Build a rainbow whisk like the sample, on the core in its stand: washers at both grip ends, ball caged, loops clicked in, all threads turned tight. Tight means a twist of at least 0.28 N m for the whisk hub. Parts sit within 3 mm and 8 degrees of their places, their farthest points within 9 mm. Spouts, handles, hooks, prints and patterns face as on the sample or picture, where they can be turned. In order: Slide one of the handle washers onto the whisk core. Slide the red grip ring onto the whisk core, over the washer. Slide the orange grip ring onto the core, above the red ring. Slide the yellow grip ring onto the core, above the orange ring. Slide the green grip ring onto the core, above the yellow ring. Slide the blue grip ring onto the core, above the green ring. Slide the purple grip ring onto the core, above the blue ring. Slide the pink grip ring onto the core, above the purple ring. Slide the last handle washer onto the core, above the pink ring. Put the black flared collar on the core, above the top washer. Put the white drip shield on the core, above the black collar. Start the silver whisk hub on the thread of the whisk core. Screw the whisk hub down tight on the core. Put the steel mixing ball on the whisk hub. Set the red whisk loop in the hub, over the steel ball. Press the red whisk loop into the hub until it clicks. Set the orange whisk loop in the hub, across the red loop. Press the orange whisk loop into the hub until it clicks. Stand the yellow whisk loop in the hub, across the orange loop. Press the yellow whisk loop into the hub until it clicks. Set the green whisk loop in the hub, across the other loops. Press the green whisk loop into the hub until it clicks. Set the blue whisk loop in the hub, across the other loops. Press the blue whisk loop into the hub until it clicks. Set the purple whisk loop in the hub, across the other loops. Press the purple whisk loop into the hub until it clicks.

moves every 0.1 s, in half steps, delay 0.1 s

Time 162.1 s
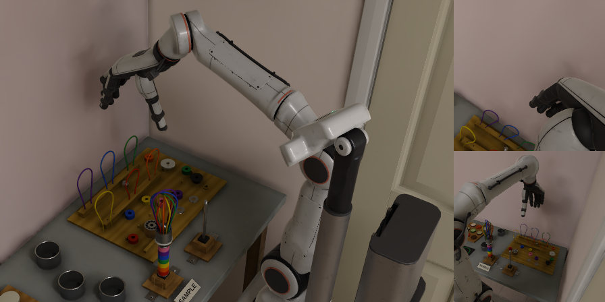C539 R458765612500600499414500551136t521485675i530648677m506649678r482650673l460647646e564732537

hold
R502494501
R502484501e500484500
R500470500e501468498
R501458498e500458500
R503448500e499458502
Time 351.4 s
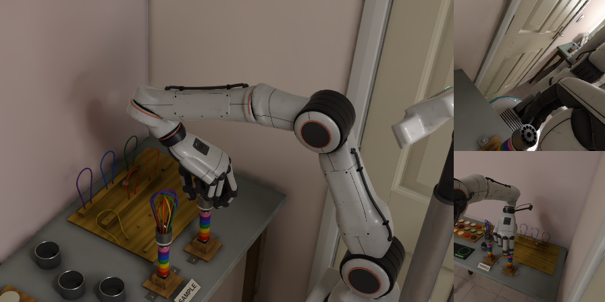C539 R504803582500600500598500479044t520534676i534599678m509599678r486557590l470556580e559711540

R503456500t501500500r500500503
R503454500l500501502
R503466500
Rl500501501
hold
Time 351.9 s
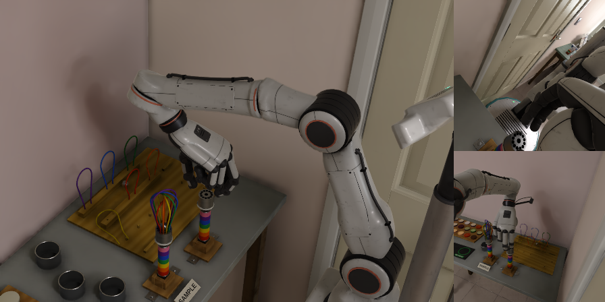C539 R504794582500600500598500479043t521534676i534598678m509598678r486557594l470555584e561710539

hold
hold
R503498500t500498500i499504501m500499499
Rt500487503i498517504m498484489
Rt500470503i495529503m498472467
Rt500460500i492536499m499467443
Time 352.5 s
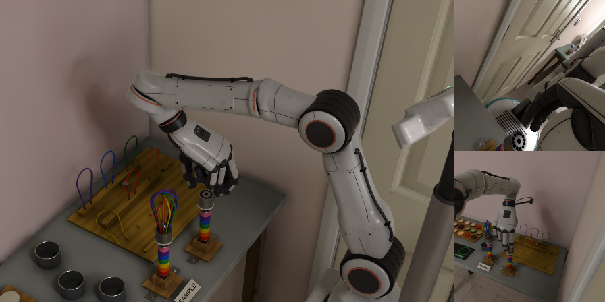C539 R504794582500600500598500479048t521530677i533605680m509594675r486557594l470555584e561710539

Rt501466496i490530495m501481445
Rt501480495i495520495m501496468
Ri496509497m501499487
Rt500496499i499504499m501499494
Ri499501500
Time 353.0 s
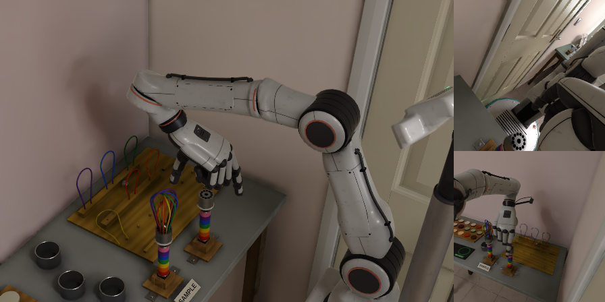C539 R504794582500600500598500479098t522486675i523647676m508563609r486557594l470555584e561710539

Rm500500498
hold
R500498503500498500500t500510502i500495502
R494500508500494500500t500512502i500489502
R490500512500490500500t500511501
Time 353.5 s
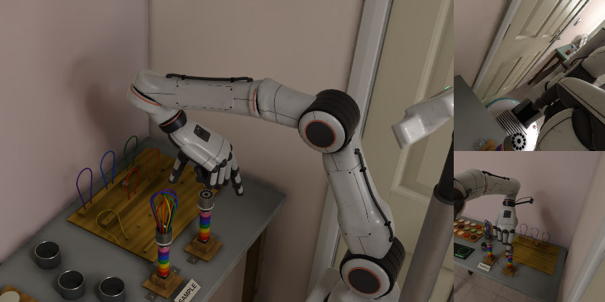C539 R504794583500600500598500480097t522486676i522647677m509562605r486557594l470555584e561710539

R486502517500488500500t500511500i500490500
R481502523502484501500t500510500i500489500
R474502528502480501500t500510500i500489500
R468502531503476500500t500510500i500489500
R466502534503476500500t500510500i500489500
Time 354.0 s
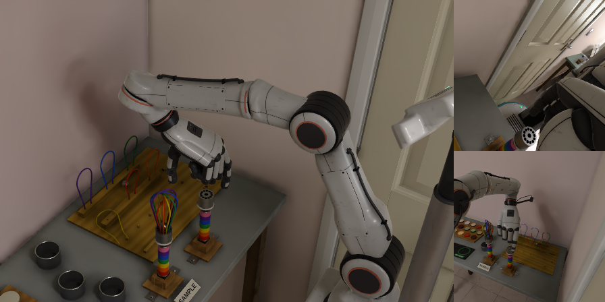C539 R499795588500600500600500493068t522505677i522628678m509562605r486557594l470555584e556713541

R466504537502474501500t500509500i500489500
R467504535503474503500t500509500i500489500
R467502535503474503500t500509500i500489500
R467502535503474503500t500509500i500488500
R467502535503476503500t500509500i500488500
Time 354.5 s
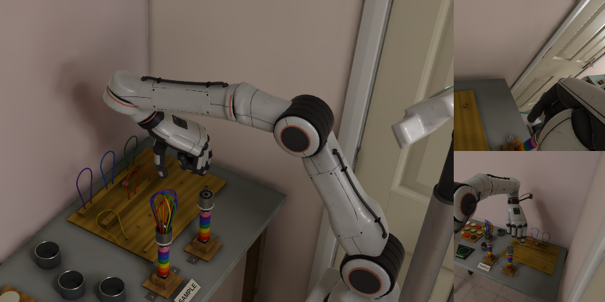C539 R489796598500600501599500517045t522520677i522610678m509562605r486557594l470555584e549717543

R464502535503474503500t500510500i500487500
R464502535503474503500t500511500i500487500
R466504537503474503500t499512500i499494500
R467502535503474503500t500512499i500495499
R467502535503474503500t500504499i500493499m500500499r500500499
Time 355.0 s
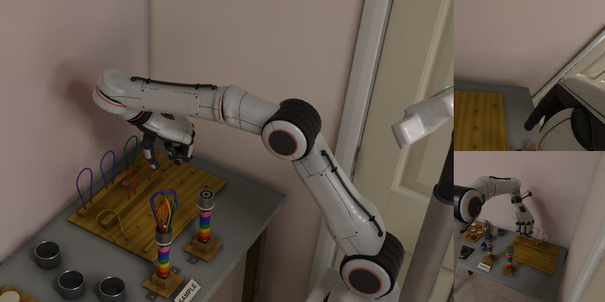C539 R479798607499600502592500540020t521536677i522592679m509562605r486557594l470555584e544721545

R467502535503474503500t500501500i500497500m500501500r499500500
R466504537503474503500t500501500i500499500r499500500
R466502537503474503500t501510498i501493498m500500498r500500498l501500498
R467502535503476503500t500501500i499500500m500500501r501500500l501500500
R466502537502474504500t499500500i499502500m500500501
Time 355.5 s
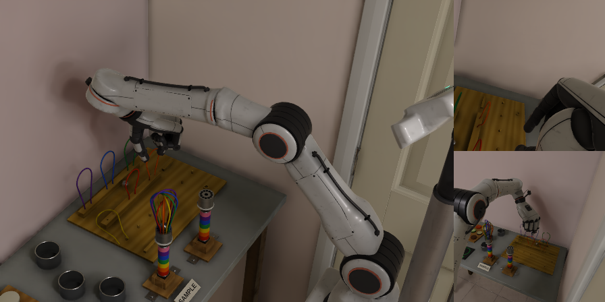C539 R469799617498600503579500561010t522544676i522587678m509562605r485557593l470556584e540725548

R466504537502474504500t499497501i499505501r500500501
R466502537503474505500l500500501
R467502535502474504500
R467504535502476504500
R466506537502476504500
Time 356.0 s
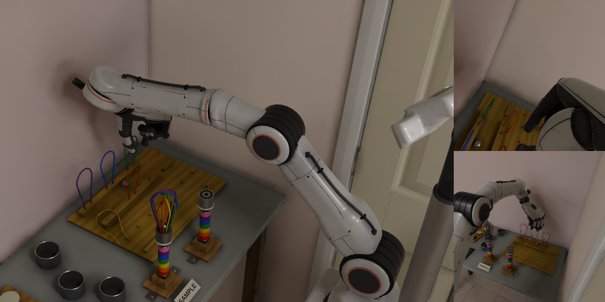C539 R459800627496600502562500578011t521543677i522589678m509562606r486557594l470555584e537729550

R469510534503476503500i500501500
R471516531503478503500
R476526525502482504500m499499500
R486534520502488504500
R494538510502492504500
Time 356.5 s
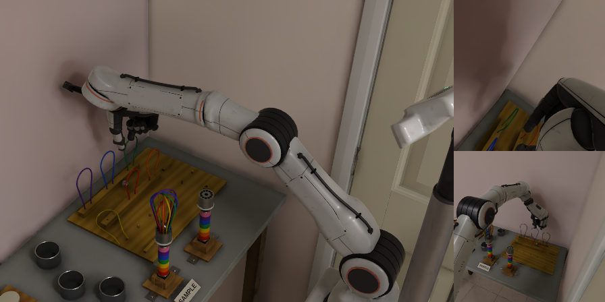C539 R450805635495600502545500589011t521543677i522589678m509562606r486557594l470555585e535734554

R500542503
R501544498i500501500
R501544498
R503544500
R503544500i500501500m499500499
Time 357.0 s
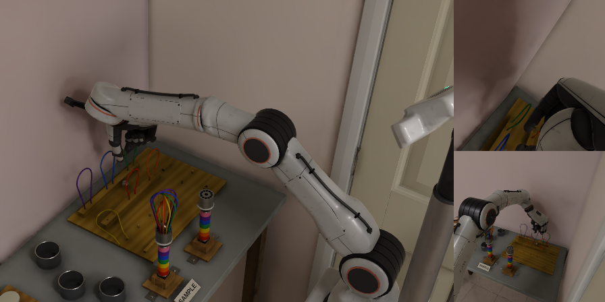C539 R449817637493600503542500591011t521543677i523589678m508562606r486557594l470555585e534735555

R503542500
R501542498
R501534498i500501500m499500500
R503526500i501501500
R503512500m498500500
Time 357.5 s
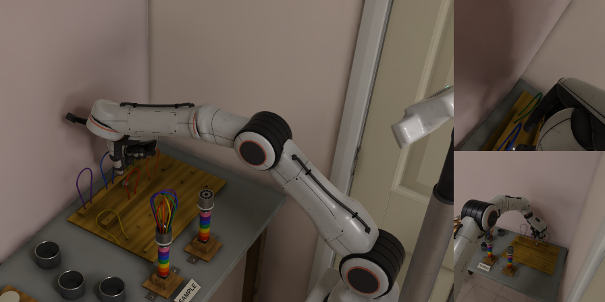C539 R449829637493600503542500591011t521543677i523588678m507562606r486557594l470555585e532737556

Ri501501501
Ri501501501
Ri501501500m499499499
Ri501501500
Ri501501500m499499500
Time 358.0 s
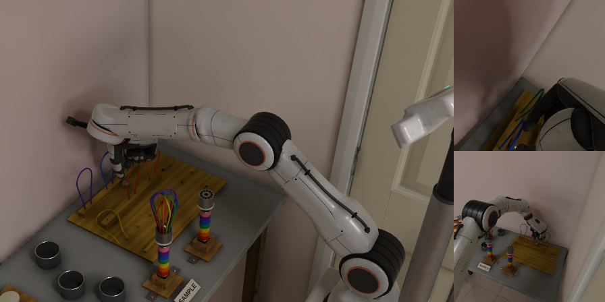C539 R449830637493600503542500591011t521543677i526588678m505562606r486557594l470555585e532738556

Rm499500500
Rm499500500
Ri500501500m499500500
Ri501501500m499500500
Rm498500500
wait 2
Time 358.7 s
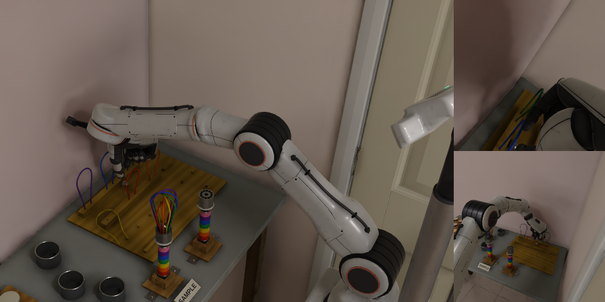C539 R449830637493600503542500591011t521543677i528588678m504562606r486557594l470555585e532738556

R503502500i500501500
R503506500498502499500i501501500m498500499
R504508498
R504510498i501501500
R504510498498502499500m498500500
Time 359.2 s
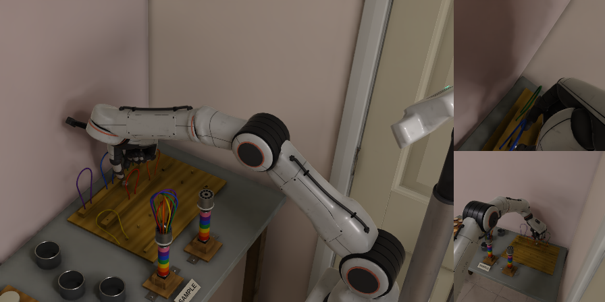C539 R449832637494600502543501590011t521543677i530588678m502562606r486557594l470555585e531739556

R503510500i501501500
R503512500
R503510500500502500500
R504510498
R503498500500500500500
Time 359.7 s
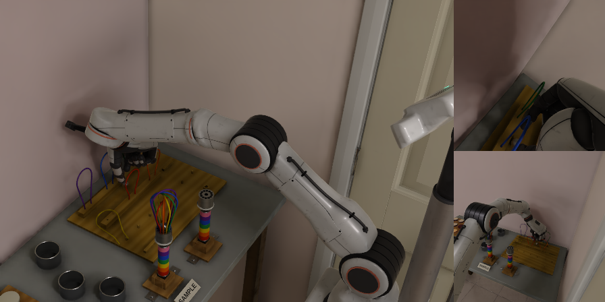C539 R449835637495600501544501590011t521543677i531588678m501562606r486557594l470555585e530741557

hold
R503494500
hold
Rr500499500
hold
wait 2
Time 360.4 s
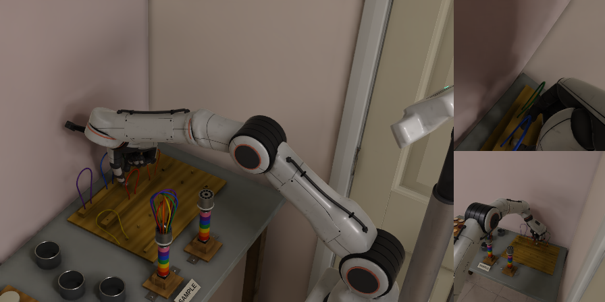C539 R449835637496600501544501590011t521543677i532588678m501562606r485557594l470555585e530741557

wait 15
Rr501500500
hold
hold
hold
hold
Rr500499500
hold
hold
hold
hold
hold
hold
hold
hold
hold
R501500498498498499500
R501500498498496499500
R501502498498496499500
R501504498
R501508498r499499499
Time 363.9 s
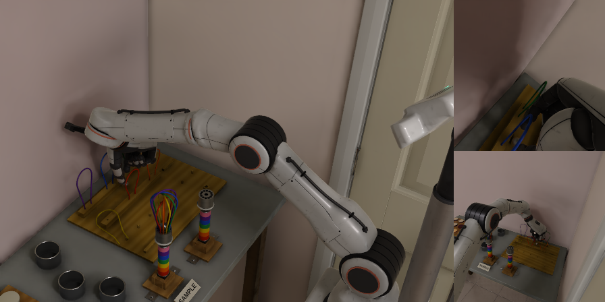C539 R449835636497600500541501591011t521543677i532589678m501562606r485557594l470555585e530741557

R501508498501500498500r497500500
R501508498r496500500
R503508500r496500500
R503510500m499500500r498500500
R503510500
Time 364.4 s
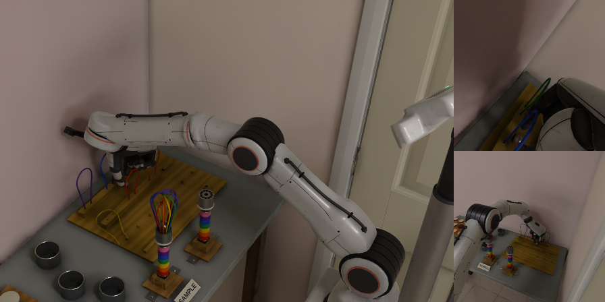C539 R449838636498600500541501591011t521543677i532589678m501562606r481557594l468555585e529742557

R500508500l502500500
R503506500
Ri498501501
R501498498i497502501
Ri496502501
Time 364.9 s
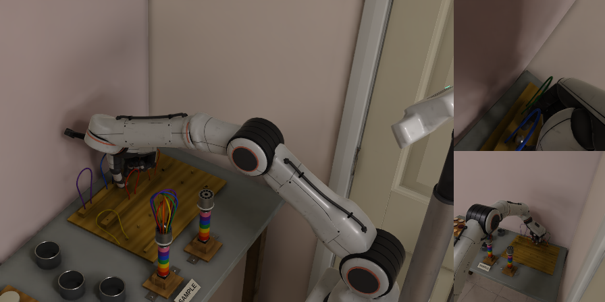C539 R449839636497600501541500591010t521543677i531588678m501562605r481557594l467555585e529743557

Ri495501500
Ri494501500r500501500
Ri498500500l502500500
Ri501500500
R503498500i502500500
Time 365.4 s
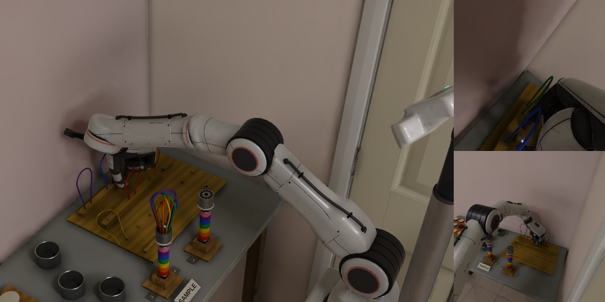C539 R449839636498600500541501591011t521543677i529590678m501561604r482557594l468555585e529743557

R504500498500502500500
R503504497r500500499
R501508498500502500500i499500500
R501508498
R501508498i498500500
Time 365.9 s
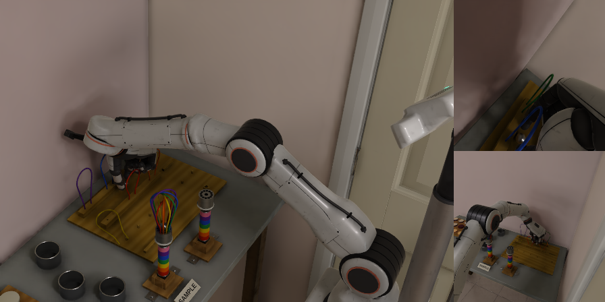C539 R449840636498600501543500590011t521543677i531589678m501561605r482557594l468555585e528744557

R501510498i497500500
R502496501i496500500r501500500
Ri496500500
Ri495500500r501500500
Ri498500500
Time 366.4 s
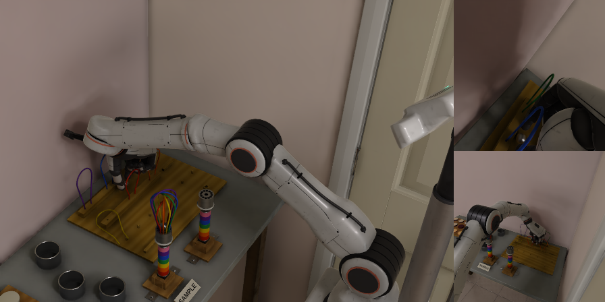C539 R449841636498600500543501590011t521543677i529590678m501561604r483557594l469555585e528744558

R501498498i501500500r499500500
Ri502499500
Rl500500499
R501502498i499499499
R500504500i497499499r501500500
R498508499i496499499
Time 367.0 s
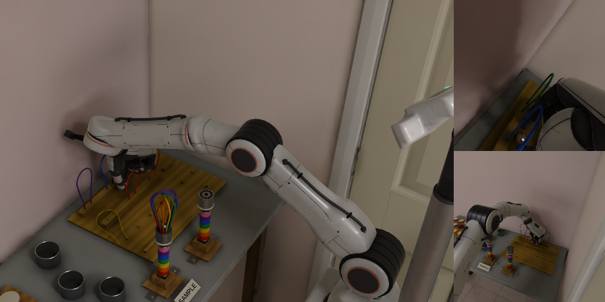C539 R449841636498600500543500590011t521543677i531589678m501561605r482557594l468555584e528744557

R501508498i496499500r502500500l500500501
R501508498i495500500
R501504498500502503500i495499500r502500500
R501504498i494499499l502500500
hold
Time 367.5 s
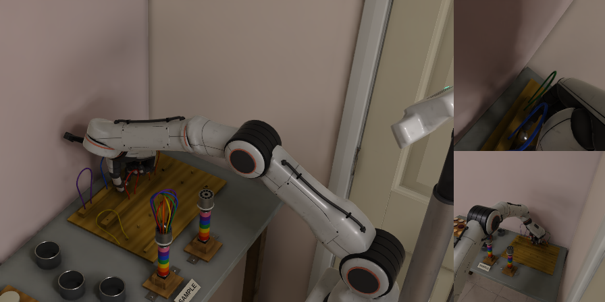C539 R449842636498600501543500590011t521543677i528590678m501561604r485557594l467555585e528745558

R503502500i494498499m499501501l503500500
Ri501500500r501501500l503500500
Ri503500500
Ri503500500
Rl500501500
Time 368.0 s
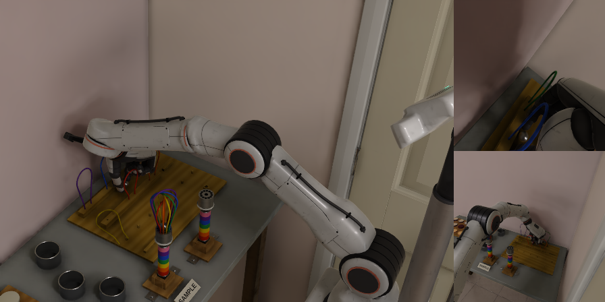C539 R449842636498600500543501590011t521543677i530589678m501561604r486558594l471555585e528745558

Ri499500500m499501501
Ri497500500r500499499
Rl500499500
Ri496500500r499499499
Ri496499500
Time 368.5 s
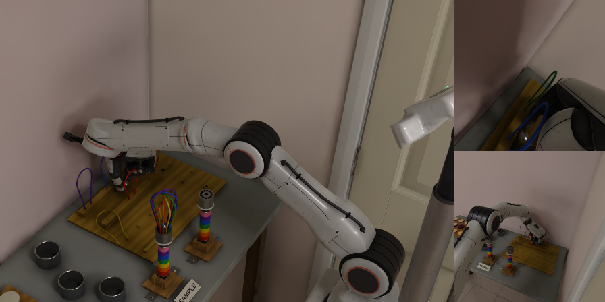C539 R449842636498600500543501590011t521543677i529590678m501561604r486558594l470556585e527745558

Ri495499500
R503502500i495499500
Ri494498500m499501501
R503502500
R503502500t500502500i500497499m500502503r499500500
R504504498t500505500i503493499r497500501
R504504498500500500500i503494499
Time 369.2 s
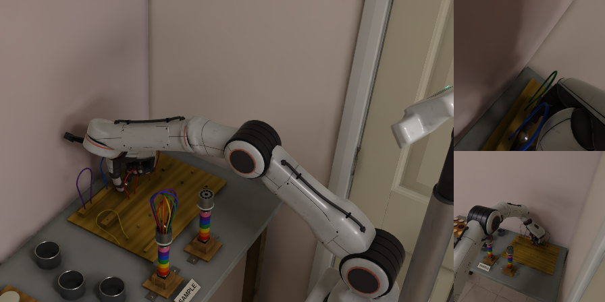C539 R449843636498600501543501590010t521544677i527590679m501559602r485557593l470555585e528745558

R503502500t500504500i500496500m501502502
Rt500504500i498495499m502502502r500501500
Rt500504500i497495499m503501501r501500500
Rt500504500i497495499m503501501
Rt501502499i497498499m503501500r501500500
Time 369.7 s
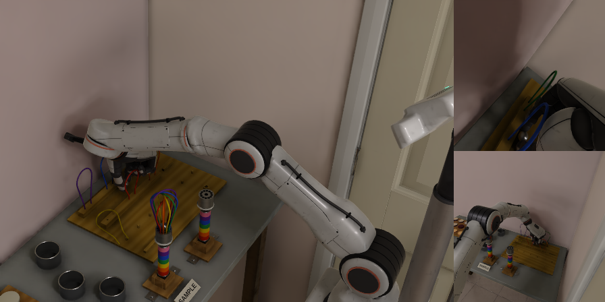C539 R449843636498600501543500590003t521550677i528587679m503561605r483557594l469555585e528745558

Rt501505498i498495498m502501498r501501497l501501497
Rt501507498i499493498m502500495r501500496l502501496
Rt501507498i499493498r501500496
Rm501500495r501501496l502501496
Rm501500496r501501496
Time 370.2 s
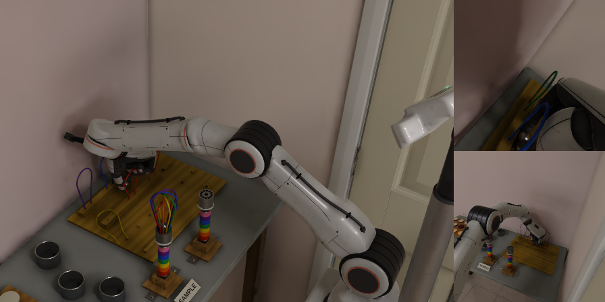C539 R449843636498600501543500590002t521550676i525585678m507562601r485557591l470556581e528745558

Rt500507498m501500496r500501496l501501497
Ri500494498m501500496r500501496l500500497
Ri499494498m501500496r500501496l500500497
R504498495t500507498m500500496r500501496l500501497
R501496493m500500496r500501496l500501497
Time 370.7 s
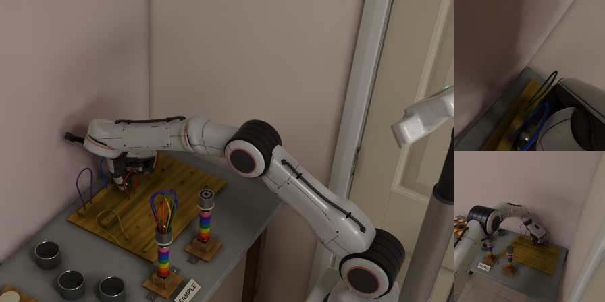C539 R449843636497600500543501590003t520550676i523585678m509562594r486559585l469557577e528744558

R499492492
R498488490t499507498i501493498m500501497r500501496l500501497
R498484490
R496480489
R498478490
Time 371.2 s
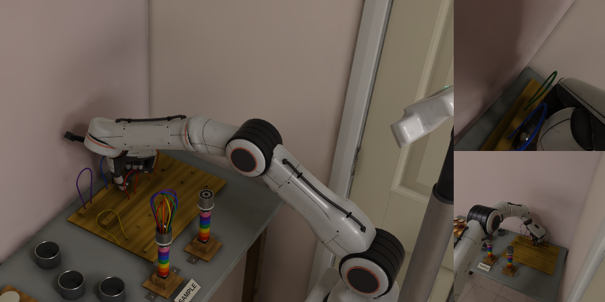C539 R449842636497600500542502591003t519550676i523585678m509563589r485561581l468559573e528744557

R498478490
R499480492
R501482496
R501488498
hold
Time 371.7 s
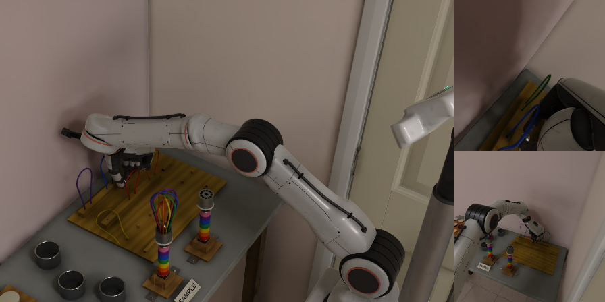C539 R448837634498600500543501590003t518550676i523585678m509563589r485561580l469559572e528743556

hold
hold
hold
hold
R503496500
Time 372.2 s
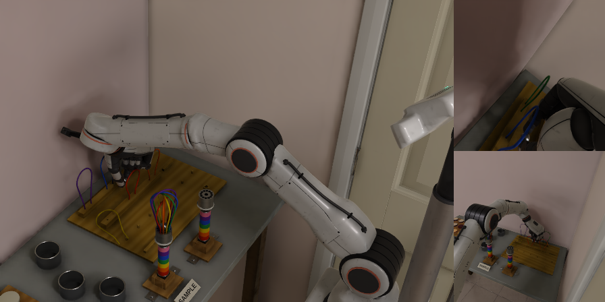C539 R448837634498600501543501590003t518550676i523585678m509563589r485561580l469559572e528743556

R503484500
R503470500
R503456497
R503446497
R504434498
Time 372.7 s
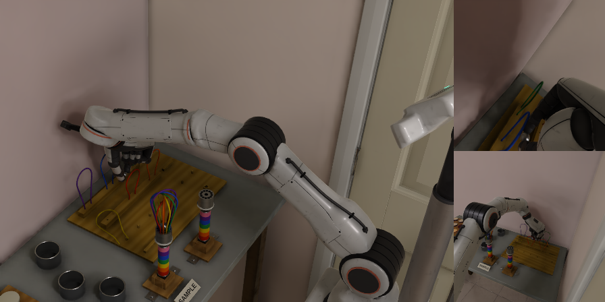C539 R448830633498600501543500590003t518550676i523585678m509563589r485561580l469559572e529741556

R504424498
R504414498
R507406495
R523414483498494499500
R539430467498488499500
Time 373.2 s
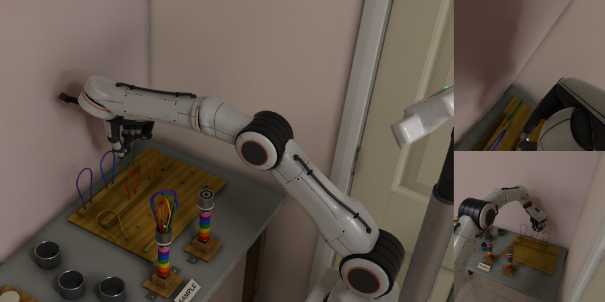C539 R449808633497600501543500590003t518550676i523585678m509563589r485561580l469559572e533735554

R556444453500482500500
R566456444500478500500
R573468436498476499500
R576472433500474497500
R580476431500472497500
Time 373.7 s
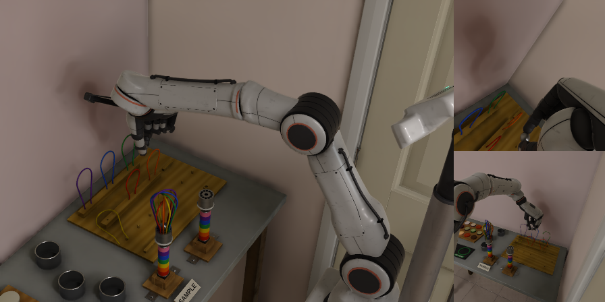C539 R465796618497600500524501597003t518550676i523585678m509563589r485561580l469559572e553715542

R583480431500470497500
R584486430497470497500
R581490430497470497500
R584496430500468497500
R583502431500466497500
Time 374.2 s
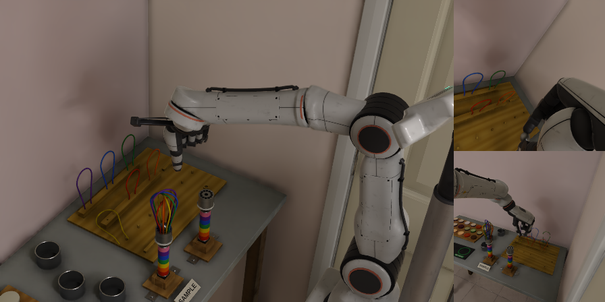C539 R487792600498600500495500600003t518550676i523585678m509563589r485561580l469559572e583703527

R579508436497468497500
R573510439497470497500
R557510454498476499500
R539508470498484499500
R517504486497492497500
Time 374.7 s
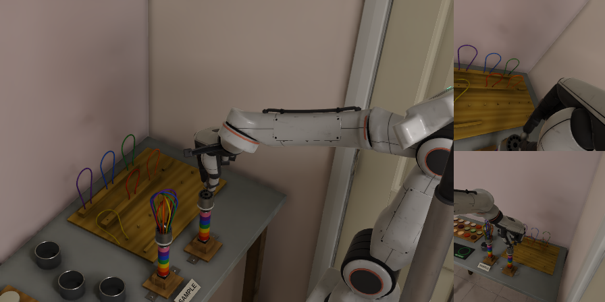C539 R506794584499600501469499595003t518550676i523585678m509563589r485561580l469559572e612704514

hold
hold
R500500503
hold
R497500500
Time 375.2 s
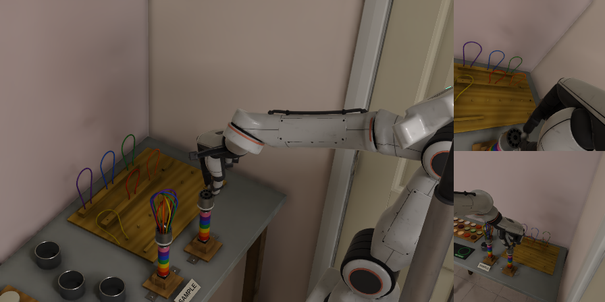C539 R507795583500600500466500594003t518550676i523585678m509563589r485561580l469559572e614704513

R490502497
R485506495
R490508497
R496508499
R498506499
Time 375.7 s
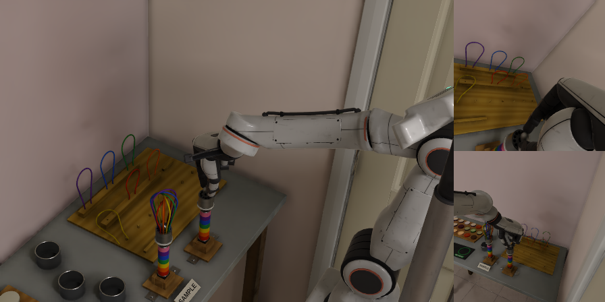C539 R504796582500600499467501594003t518550676i523585678m509563589r485561580l469559572e612704514

R500506500t500504499i500496499
Rt500501500i500499500
R503502500t500499500i500501500
Rt500498500i500501500
Rt500498500i500502500
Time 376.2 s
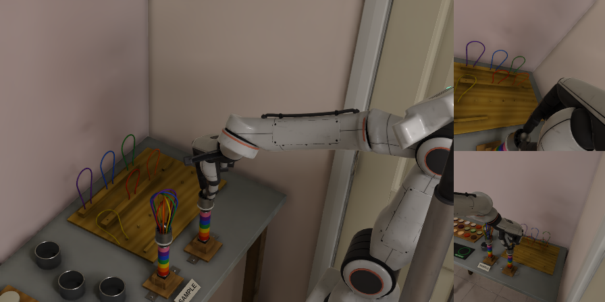C539 R504798582500600499467501594005t518549676i522587678m509563589r485561580l469559572e612704515

Rt501497500i500503500
Rt501496500i500504500
Rt501495500i499503500m500500503r500499502l501498503
Rt502496500i499501500m500499506r501495505l500498505
R499500502m500496508r501497508l501496506
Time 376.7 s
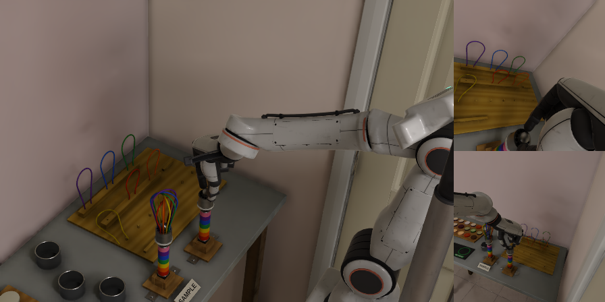C539 R504798582500600499467501594012t519543676i522591678m509563591r486560581l469558574e612704515

Rt502499500m500499510r501499505l500499507
Rm500501507r500500504l501500505
R502500501m500501504r499500503l501500505
Rm500500503r499500503l501500502
Rm499500503r500500503l501500502
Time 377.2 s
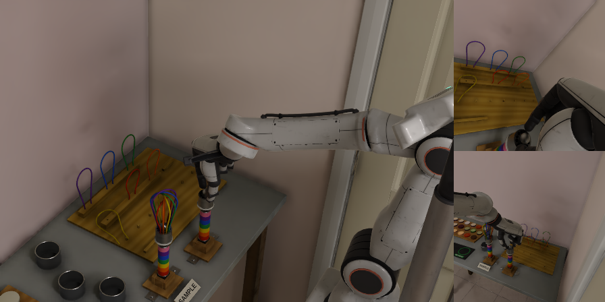C539 R504798582500600499467501594013t521542676i522591678m509561601r486557590l470556583e611704515

R501490498m499500503r500500503
R500476500m500501503r500500503l500500501
R499460504500498500500m500501502
R494450510500494500500t501501500i500499500
R477462527500488500500t500504500i500495500
